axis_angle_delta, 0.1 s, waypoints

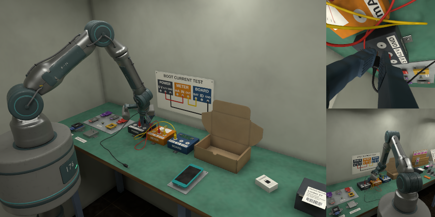R 404 453 947, -16 53 -83, -97 -25 3, 10. Base. Camera 710 -890 1606, -13 91 -39, 99 11 -6

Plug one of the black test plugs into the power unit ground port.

position: -0.2 0.0 -0.5; rotation: -0.72 -0.64 0.27 0.4; gripper: 0.0
base: 0.0 0.0 0.0
